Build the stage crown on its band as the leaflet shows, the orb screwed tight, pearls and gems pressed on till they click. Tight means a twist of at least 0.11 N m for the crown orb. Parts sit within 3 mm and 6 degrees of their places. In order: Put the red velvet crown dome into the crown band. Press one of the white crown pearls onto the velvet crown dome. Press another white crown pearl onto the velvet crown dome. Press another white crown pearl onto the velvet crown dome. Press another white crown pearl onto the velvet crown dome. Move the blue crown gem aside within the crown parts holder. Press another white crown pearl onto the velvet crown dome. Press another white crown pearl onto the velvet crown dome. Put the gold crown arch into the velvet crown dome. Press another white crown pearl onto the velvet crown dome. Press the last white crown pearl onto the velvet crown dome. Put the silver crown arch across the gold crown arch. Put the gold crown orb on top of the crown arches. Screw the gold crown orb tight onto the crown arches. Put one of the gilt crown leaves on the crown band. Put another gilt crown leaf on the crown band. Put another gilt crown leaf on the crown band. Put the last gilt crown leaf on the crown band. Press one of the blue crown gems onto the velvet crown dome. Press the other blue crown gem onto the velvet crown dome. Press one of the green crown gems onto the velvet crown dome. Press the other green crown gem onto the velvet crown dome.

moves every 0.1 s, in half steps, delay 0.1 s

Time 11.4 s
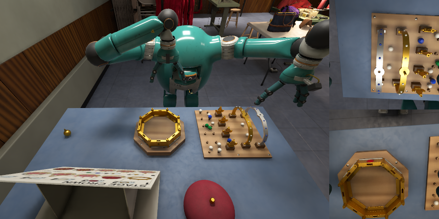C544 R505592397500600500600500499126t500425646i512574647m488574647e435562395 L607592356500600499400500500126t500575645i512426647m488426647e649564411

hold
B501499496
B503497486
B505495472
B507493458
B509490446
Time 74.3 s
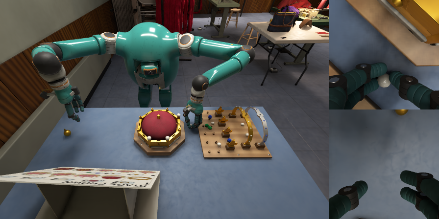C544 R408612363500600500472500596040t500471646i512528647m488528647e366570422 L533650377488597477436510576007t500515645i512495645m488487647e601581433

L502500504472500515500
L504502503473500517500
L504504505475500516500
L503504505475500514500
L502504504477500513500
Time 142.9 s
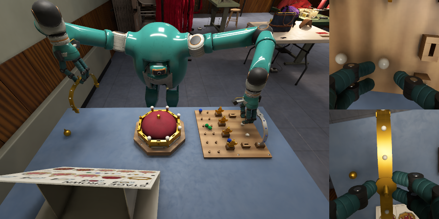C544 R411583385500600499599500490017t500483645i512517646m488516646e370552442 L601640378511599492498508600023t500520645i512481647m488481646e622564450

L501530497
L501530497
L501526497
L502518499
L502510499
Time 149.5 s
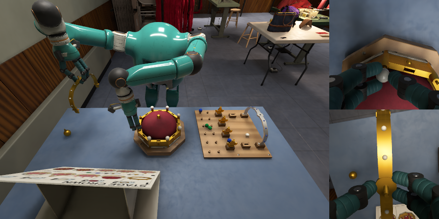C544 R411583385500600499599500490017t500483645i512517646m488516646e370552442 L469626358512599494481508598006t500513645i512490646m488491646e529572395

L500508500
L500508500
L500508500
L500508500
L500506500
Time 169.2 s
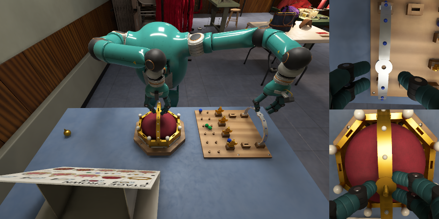C544 R494613367499600503600501502017t500483645i512517646m488516646e433562408 L609615369500600501400500501033t500526645i512475647m488475647e620563443

hold
R500500500
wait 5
Rt500509497i500492497m500493498 L500510500
Rt500502499i500498499m500498499 L498522501
Rt500499500i500501500m500501500 L498530501
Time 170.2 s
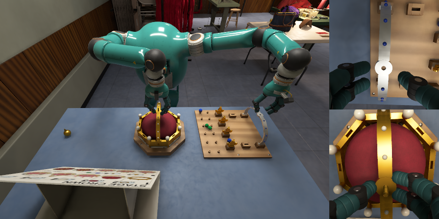C544 R494613367499600503600501502017t500483645i512517646m488516646e433562408 L609616369500600500400500501033t500526645i512475647m488475647e620563443

Rt500498500i500503500m500503500 L498530501499500498500
Rt500497500i500504500m500504500 L500524500
Rt500495500i500505500m500506500 L500518500t500497501i500504500m500504500
Rt500495500 L500510500t500496501i500505500m500505500
Li500505500m500505500
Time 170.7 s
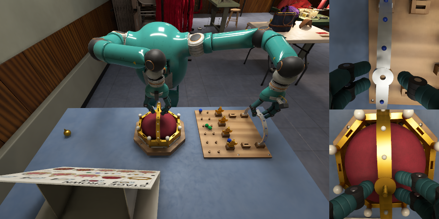C544 R494613367499600503600501502027t500478646i512522646m488521646e433562408 L609623369500600500400500501031t500525645i512477647m488477647e620564443

Lt500495500i500505500m500505500
Lt500494500i500505500m500505500
Rm500501500 Lt500494500i500505500m500505500
Lt500497500i500505500m500505500
Lt500496498i500503499m500503499
Lt500490496i500507497m500507497
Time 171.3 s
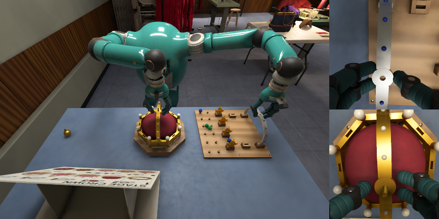C544 R494613367499600503600501502032t500475646i512524646m488524646e433562408 L609623369500600500400500501019t500519646i512483647m488483647e620564443

Lt500484493i500510495m500510495
R500498500t500496500i500504500m500504500 Lt500484493i500511495m500511495
R500484500 Lt500484493i500512496m500511496
R498466501500502500500i500504500 Lt500485494
R492454502500508500500
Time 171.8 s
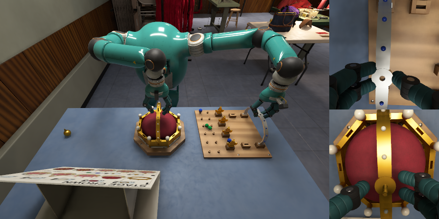C544 R494611367499600503600501502037t500473646i512526647m488526646e433561408 L609623369500600500400500501016t500517645i512484646m488484646e620564443

R485450500501516502500
R472456502499530503500
R460466503498544501500
R446482503498556501500e447478509
R438494505499564503500
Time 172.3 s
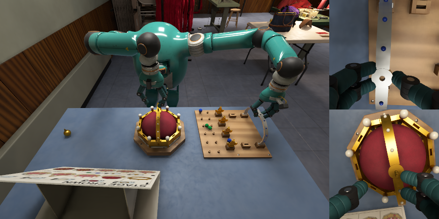C544 R488600368499600502598501480040t500471646i512528647m488528646e429555409 L609623369500600500400500501016t500517645i512484646m488483646e620564443

R436500505501570502500
R435506504501570502500
R434506505499570503500
R434506505499572503500
R434506505498572501500e443490520
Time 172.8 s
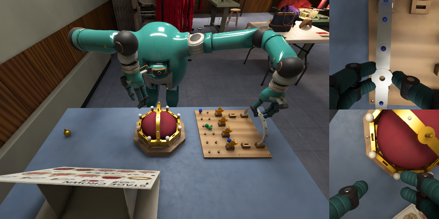C544 R470600369499600502566502425040t500471646i512528647m488528646e413553413 L609623369500600500400500501016t500517645i512484646m488483646e620564444

R434506505500572500500e445488524
R434504505500572500500
R434506505499570503500
R434504505499570503500
R434506505501572502500
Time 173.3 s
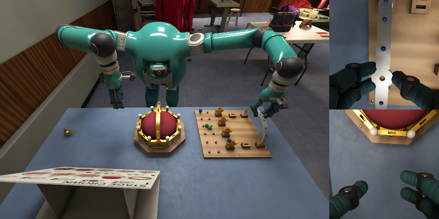C544 R452601370500600502505502400040t500471646i512528647m488528646e398551419 L609623369500600500400500501016t500517645i512484646m488483646e620564443

R434506505500572500500e454494530
R432506505498572501500e457492531
R435504506499570503500e460494532
R434506505499570503500
R434504505498572501500
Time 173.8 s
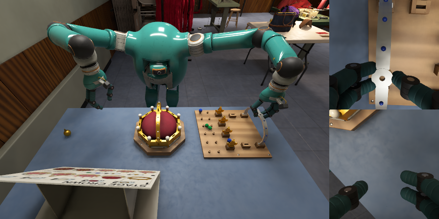C544 R434603372500600502441501419040t500471646i512528647m488528646e385550427 L609623369500600500400500501016t500517645i512484646m488483646e620564443

R434506505500572500500
R434506505500570500500
R434506505499570503500e470496534
R435504506499572503500
R435504506498572501500
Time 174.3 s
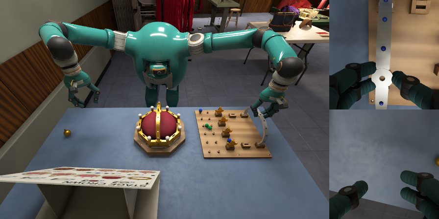C544 R416605373500600501403501474040t500471646i512528647m488528646e376550435 L609623369500600500400500501016t500517645i512484646m488483646e620564444

R434506505500570500500
R434506505500570500500
R434506505499572503500
R434506505499572503500e483498526
R435506506500570500500
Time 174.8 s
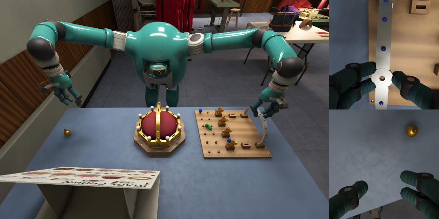C544 R398606375500600500409500541040t500471646i512528647m488528646e369552443 L609623369500600500400500501016t500517645i512484646m488483646e620564443

R436506505500568500500
R441510506498562501500
R449510504498554501500
R460512503500544500500
R471514500500532500500e501488506
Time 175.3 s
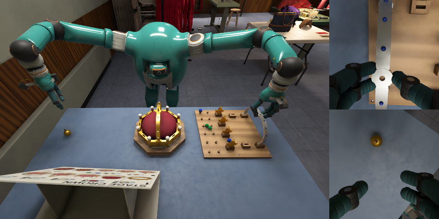C544 R381608376501600500448501586040t500471646i512528647m488528646e365553449 L609623369500600500400500501016t500517645i512484646m488483646e620564443

R482516500501518502500e507478506
R492512502499508503500e510474502
R496510502500504500500e506484504
hold
hold
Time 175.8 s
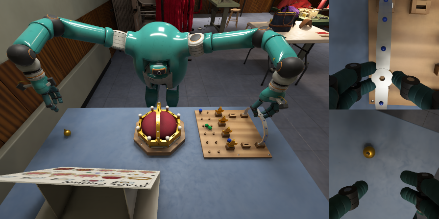C544 R377612376500600500464500593040t500471646i512528647m488528646e366549450 L609623369500600500400500501016t500517645i512484646m488483646e620564443

hold
L500482500
L498464501498498501500
L487456500500494500500
L471456498500490500500
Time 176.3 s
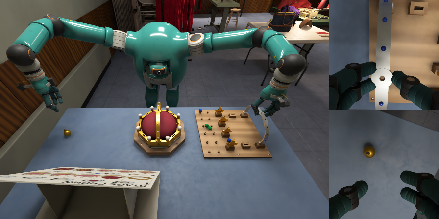C544 R377612376501600500464500593040t500471646i512528647m488528646e366549450 L609619369500600500400500501016t500517645i512484646m488483646e620563444

L446458497500480500500
L421460497500470500500
L402460497500462500500
L393460497500458500500
L388460497500456500500e470492450
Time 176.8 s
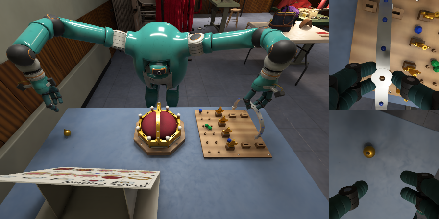C544 R377612376501600500464500593040t500471646i512528647m488528646e366549450 L592607369500600499402500478016t500517645i512484647m488483646e617562439

L387462495500454500500e464488446
L386462496500454500500
L386462496501454502500
L386462496501454502500
L386460496500456500500t500486495i500513495
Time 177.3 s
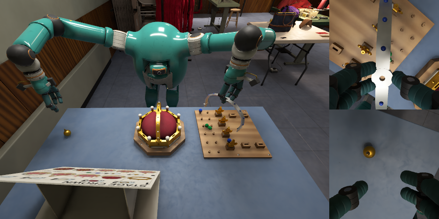C544 R377612376500600500464500593040t500471646i512528647m488528646e366549450 L561597368500600499420500440016t500517645i512484647m488483646e607560424

L386460496500456500500e431462451
L387462495500454500500e425454458
L388462497500454500500e419452463
L386464496500456500500e414458467
L386462496498456501500e409462470
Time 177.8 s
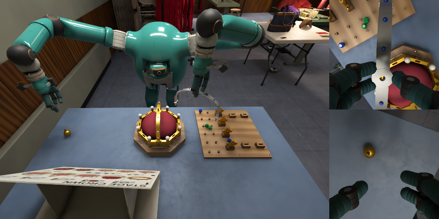C544 R377612376501600500464500593040t500471646i512528647m488528646e366549450 L530586368501600500451500413016t500517645i512484646m488484646e587551410

L391466498498458501500e409468474
L402480497500462500500e416480480
L415502498500466500500e429490485
L432526496500472500500
L448542498499478503500
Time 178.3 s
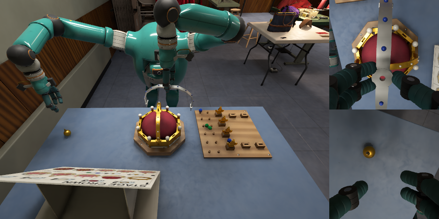C544 R377612376501600500464500593040t500471646i512528647m488528646e366549450 L502580367501600500487500401016t500517645i512484646m488484646e563544404

L466560498499486503500
L479570499500492500500
L491570500
L496562500
L500544500
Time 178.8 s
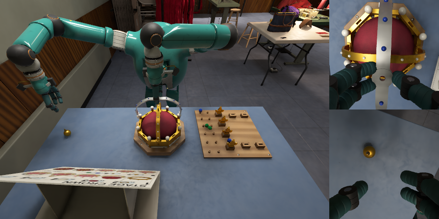C544 R377612376501600500464500593040t500471646i512528647m488528646e366549450 L493596367501600500499500400016t500517645i512484646m488484646e559550400

L501528502
L501514502
hold
hold
L500500500
L501504497
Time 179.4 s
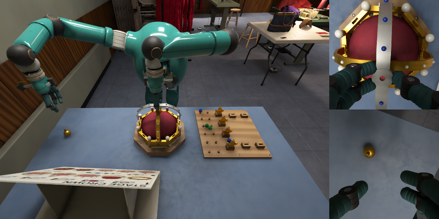C544 R377612376501600500464500593040t500471646i512528647m488528646e366549450 L493604367501600500499500400016t500517645i512484646m488484646e560553399

L501508497
L501510497501500502500
L500512500
L500510500
L500510500
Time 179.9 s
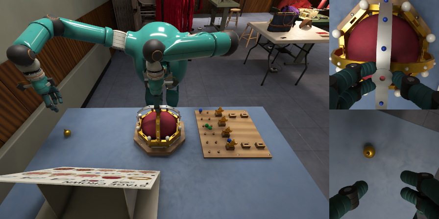C544 R377612376501600500464500593040t500471646i512528647m488528646e366549450 L493606366500600500499500400016t500517645i512484646m488484646e561554399

L500510500
L500510500
L500508500
L500508500
L500510500
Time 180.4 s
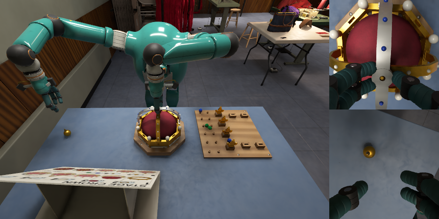C544 R377612376501600500464500593040t500471646i512528647m488528646e366549450 L493608366500600500499500400016t500517645i512484646m488484646e561555398

L500510500
L500508500
L500500500
hold
hold
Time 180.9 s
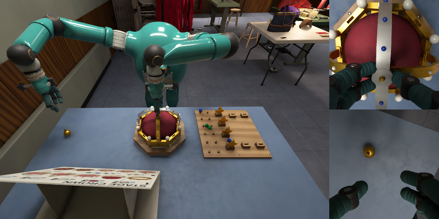C544 R377612376501600500464500593040t500471646i512528647m488528646e366549450 L493610366500600500499500400016t500517645i512484646m488484646e561556398

hold
hold
hold
R500494500500494500500 Lt500493498i500506498m500506499
R499492498500486500500 Lt500501500i500501500m500501500
R500494496500472500500 Lt500502500i500499500m500499500
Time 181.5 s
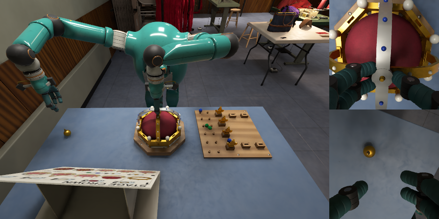C544 R377611376501600500461500592040t500471646i512528647m488528646e366549450 L493609366500600500499500400017t500518646i512483646m488483647e561556398

R499502494500458500500 Lt500503500i500497500m500497500
R498510492500444500500 Lt500503500i500496500m500496500
R500516491500434500500 Lt500505500i500495500m500495500
R500518491500428500500 Lt500505500
R500518491500428500500e504504489 L502498499t500505500m500498500
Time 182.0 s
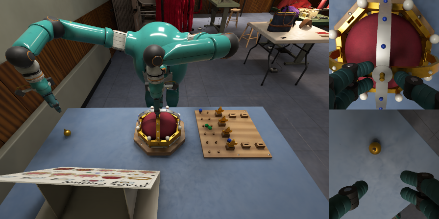C544 R377613374500600500422500563040t500471646i512528647m488528646e366551448 L493609366500600500499500400026t500522646i512479647m488479647e561556398

R498520492500428500500 L502486499
R499518489500428500500 L505474502t500496500i500505500m500505500
R498520492500428500500 L521476508
R500520491500428500500 L543488515502500499500t500495500i500506500m500505500
R500520491500426500500e502510490 L569504525t500495500m500504500
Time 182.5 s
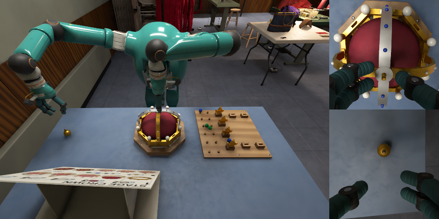C544 R376618372500600500400500500040t500471646i512528647m488528646e367553446 L496605368500600500499500400023t500521646i512481647m488481647e563554399

R500520491500426500500e504506489 L589516534504500500500t500496499i500503499m500504499
R498520492500428500500e504506489 L604524538t500497500i500501500m500502500
R498518492500428500500 L609528540504500500500t500496499i500504499m500504499
R500520491500428500500 L612530540506500499500t500499500i500500501m500499500
R499520489500426500500 L613530542506500499500i500499500m500499500
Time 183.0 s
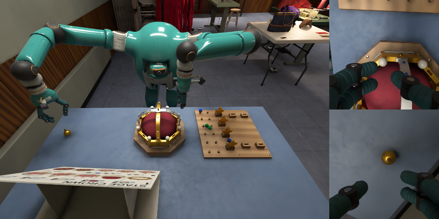C544 R376624369500600500423500436040t500471646i512528647m488528646e367556443 L522611377500600503499503400014t500516645i512485646m488485646e587556408

R499520489500426500500 L613532542506500499500i500499500
R498520492500430500500 L612530540
R498520492500434500500 L612530540505500497500
R499520494500442500500e505504491 L610530541
R499520494500454500500 L601532537504500500500
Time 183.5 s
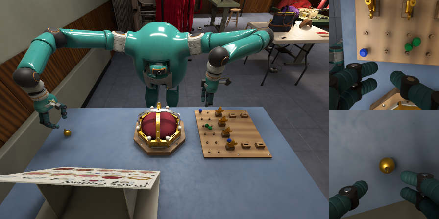C544 R376629367500600500478500402040t500471646i512528647m488528646e367560440 L553619388500600508499508400015t500516645i512484646m488484646e610560428

R500518496500464500500 L589530534504500500500
R499516498500478500500 L570528527
R499514498500488500500 L552526517502500499500
R500510500 L532524512
L516520506502500499500
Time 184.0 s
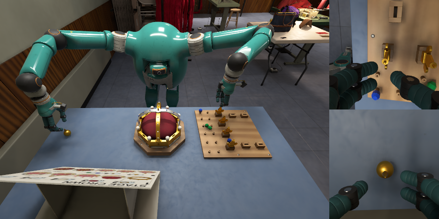C544 R376634366500600500502500400040t500471646i512528647m488528646e368562439 L573627395500599510499510401015t500516645i512484646m488484646e620561446

L505510502
hold
hold
R499514498
R499530498
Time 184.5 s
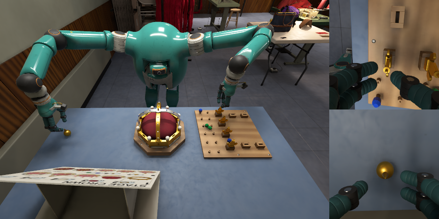C544 R376634366500600500502500400040t500471646i512528647m488528646e368562439 L574629396500599511499511401015t500516645i512484646m488484646e621561448

R498542501
R498544501
R500542500
R500536500
R500530500
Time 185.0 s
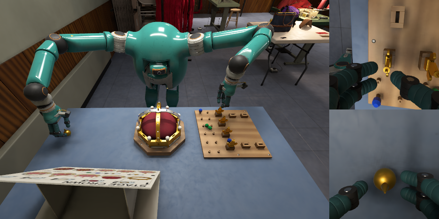C544 R376645366500600500502500400040t500471646i512528647m488528646e368566438 L574629396500599511499511401015t500516645i512484646m488484646e621561448

R500524500
hold
hold
R500500500
R500500500t500505500i500495500m500495500
hold
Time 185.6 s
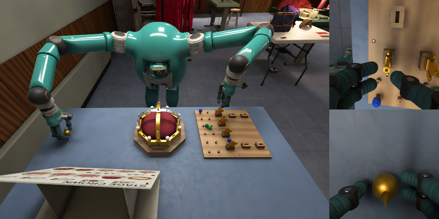C544 R376649366500600500502500400040t500471646i512528647m488528646e368568437 L574629396500599511499511401015t500516645i512484646m488484646e621561448

Rt500505500i500495500
Rt500505500i500495500m500495500
Rt500505500i500495500m500495500
Rt500505500i500495500
Rt500501500i500499500m500499500
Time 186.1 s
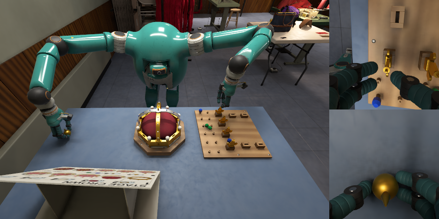C544 R376649366500600500502500400027t500478646i512522647m488522647e368568437 L574629396500599511499511401015t500516645i512484646m488484646e621561448

Rt500505498i500497499m500497499
Rt500510496i500493498m500493498
Rt500514495i500490497m500490497
hold
Ri500489497m500489497
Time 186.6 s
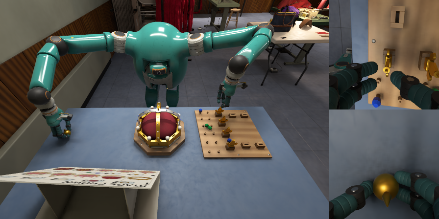C544 R376649366500600500502500400023t500480645i512520647m488521647e368568437 L574629396500599511499511401015t500516645i512484646m488484646e621561448

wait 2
R502486499501498502500
R506470499501494502500
R520462500500482500500e504480503
R536464501500468500500e504480500
R556464502502452499500e508480498
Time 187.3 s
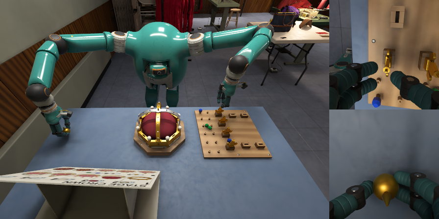C544 R378644366499600500508500400023t500480645i512520647m488520647e368566437 L574629396500599511499511401015t500516645i512484646m488484646e621561448

R571464500502440499500e514480491
R578466501502432499500
R580466500500430500500
R580468500500430500500
R578470501500430500500
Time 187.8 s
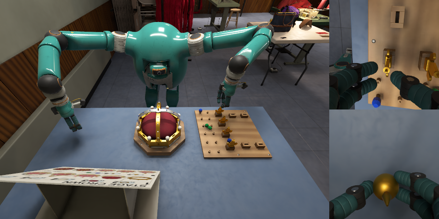C544 R396634366499600500560500420023t500480645i512520647m488520647e371561435 L574629396500599511499511401015t500516645i512484646m488484646e621561448

R580470500500430500500e526484479
R580468500502430499500e529484477
R580468500502430499500e531486477
R579472503502430499500e531490477
R580466500500430500500
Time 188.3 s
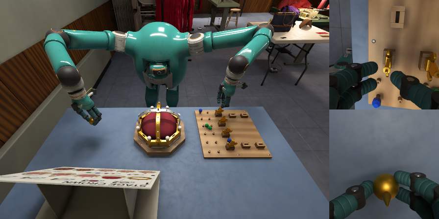C544 R418626367499600500597501475023t500480645i512520647m488520647e379558429 L574629396500599511499511401015t500516645i512484646m488484646e621561447

R580468500500430500500
R580470500500430500500
R580468502500430500500e544488475
R580468502500430500500e550484474
R578468501502430499500
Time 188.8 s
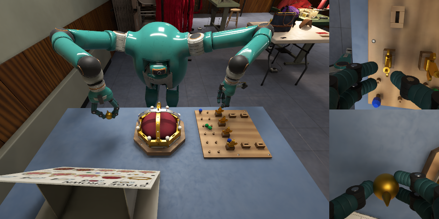C544 R440617367499600499591501540023t500480645i512520647m488520647e389555422 L574629396500599511499511401015t500516645i512484646m488484646e621561448

R578470501502432499500
R578472501500430500500
R580470500500430500500
R580468502500430500500e562488482
R580468502499430498500
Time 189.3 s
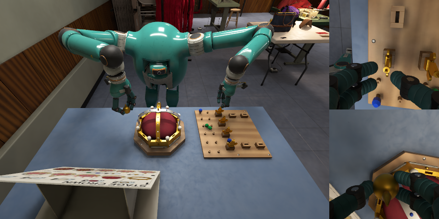C544 R461609367500600499547501588023t500480645i512520647m488520647e404554415 L574629396500599511499511401015t500516645i512484646m488484646e621561448

R578468501500430500500
R578470501500430500500
R578472501500432500500
R570478503500438500500e568494495
R561484502500446500500e557496500
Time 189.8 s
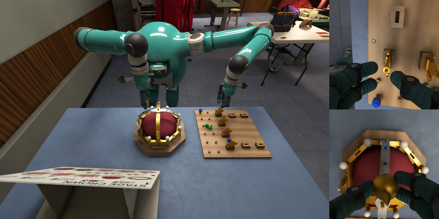C544 R483600367500600500483500599023t500480645i512520647m488520647e423553411 L574629396500599511499511401015t500516645i512484646m488484646e621561448

R547492500499458498500e544498499
R533500500499470498500
R517510499500484500500
R506514499500492500500
R502510499
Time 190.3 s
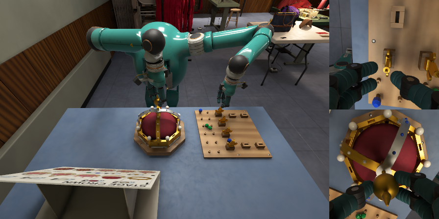C544 R494599367501600500450501587023t500480645i512520647m488520647e434553410 L574629396500599511499511401015t500516645i512484646m488484646e621561448

hold
hold
hold
R500506500
R500510500
R499512498
